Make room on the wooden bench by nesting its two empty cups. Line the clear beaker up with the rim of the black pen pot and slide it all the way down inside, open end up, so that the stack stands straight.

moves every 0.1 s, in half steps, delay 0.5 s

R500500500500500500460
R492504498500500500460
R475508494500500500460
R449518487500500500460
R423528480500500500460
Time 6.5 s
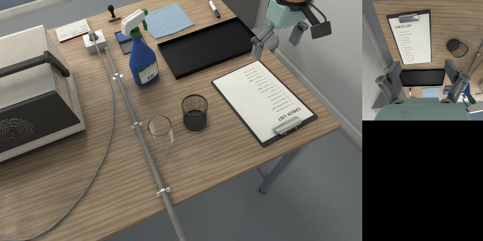C558 R550602365500600500409500460096e485548406

R406534474500500500460
R400536473500500500470
R396536471
R397536473
R397536473
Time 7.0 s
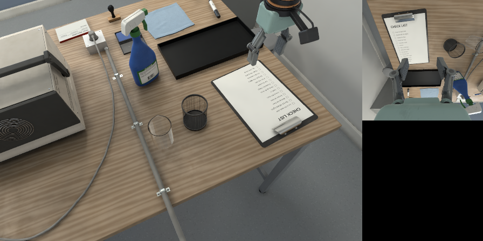C558 R540606362500600500409500460051e478553407

R397536473
R397536473
R396538474
R400540473
R402544472
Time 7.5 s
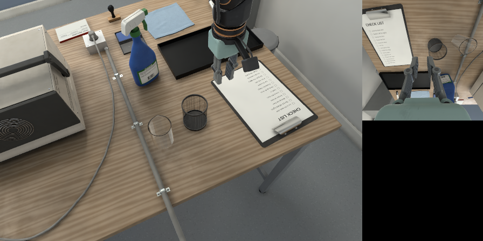C558 R514615355501600500409501460021e461561411

R406550474
R412558477
R434556482
R463546490
R485532495
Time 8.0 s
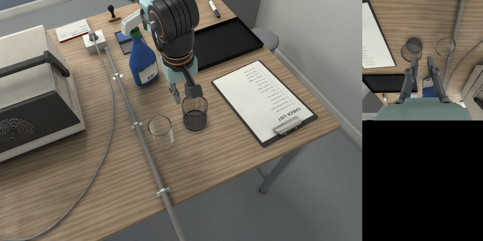C558 R487625348501600501409501460021e450564414

hold
hold
hold
R500502500
R501514494
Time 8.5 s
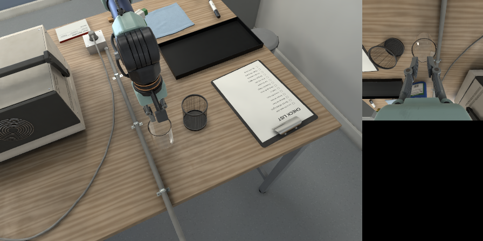C558 R473637344501600501409501460021e446565414

R502528489
R503544486
R501554490
R501552497
R500538500498500501513
R500522500
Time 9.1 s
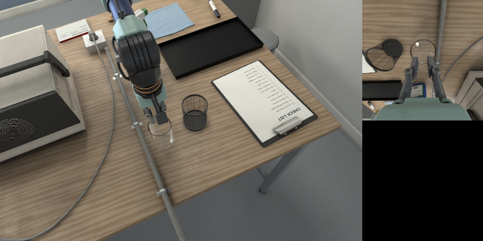C558 R473640343500600500409500460021e447564412

hold
R500500500
hold
hold
R500482500500498500500
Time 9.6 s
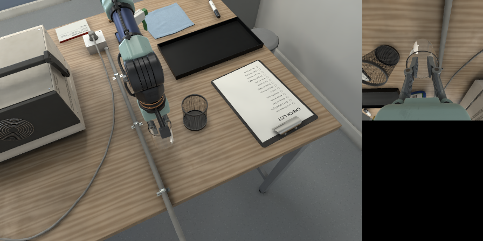C558 R473651342499600500409500460028e449562407

R500462500502494499500
R502430499500492500500
R503406501500492500500
R513396509500492500500
R528402518502492499500
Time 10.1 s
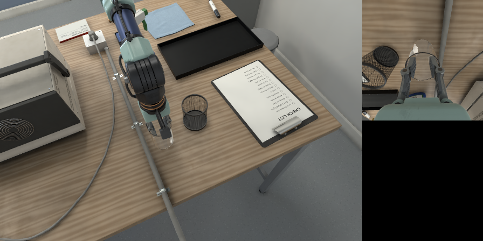C558 R473650342500600500409499459032e448563408

R557428535502492499500
R580464551501492502500
R592488560501492502500
R591500558502494499500
R572504547502494499500
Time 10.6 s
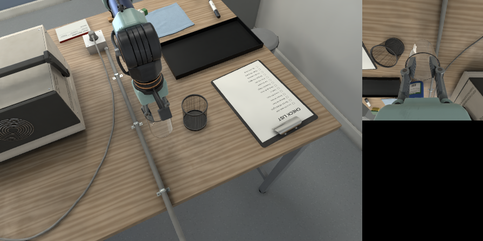C558 R476627343500600499412500453032e447565414

R548504531
R526500514
hold
hold
R500500500
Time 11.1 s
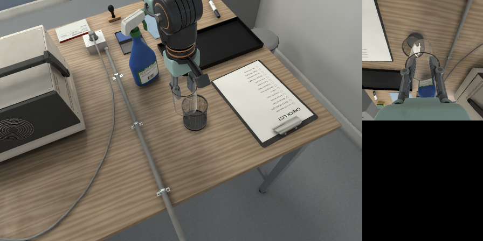C558 R496623357499600499415499447032e451565418

hold
hold
R501506502500498500500
R504512502
R504518502
R502524499
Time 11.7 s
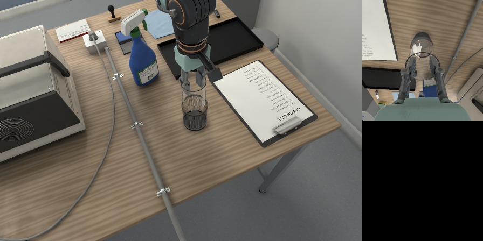C558 R500624359500600500415500447032e452565418

R500532500
R500542500
R500560500
R499572498
R501572497
R501562497
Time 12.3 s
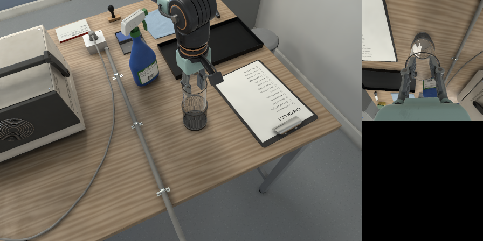C558 R500628359500600500416500446032e452565418

R500544500
R497528502
R498514501
hold
hold
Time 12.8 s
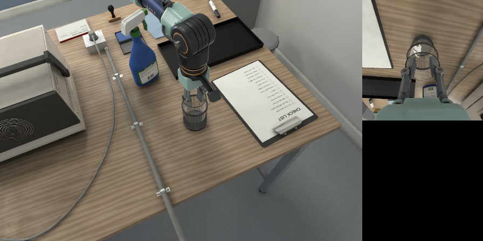C558 R500645359499600500416500446032e455564415

hold
R498506501500500500490
hold
hold
R498500501500500500496
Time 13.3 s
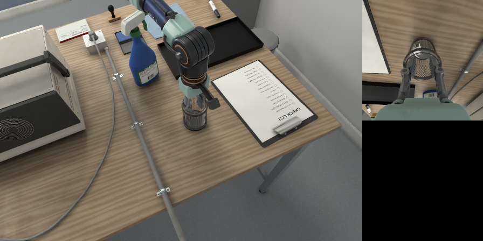C558 R500649359500600500416500446032e455563414

R500494500
R500488500
R502474499
R500460500
R500458500
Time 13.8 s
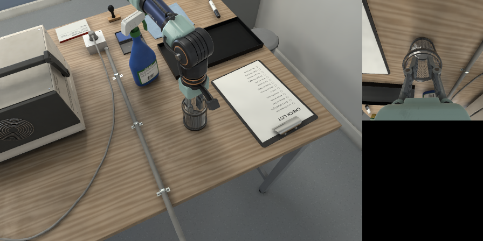C558 R500650359500600500416500446021e455563414

R500466500
R500480500500500500529
hold
R500498500
hold
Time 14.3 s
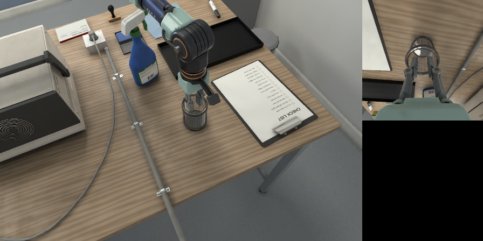C558 R500643359500600499416500446021e453564416

hold
hold
R500506500
R500514500
R498520501
